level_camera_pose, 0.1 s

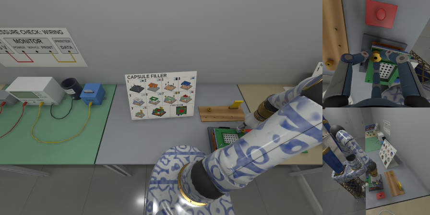R 456 648 299, 1 100 0, -34 1 -94, 20, tips 0 -19 146, 14 9 146, -15 10 146. Base. Head 0 55. Camera 751, 0 82 57, 100 0 0
R614662325501600500466501406020t500500500i500500500m500500500 B500500500 E500500

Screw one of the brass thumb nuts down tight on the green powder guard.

R614661325501600500466501406005t500510496i489493494m511492494
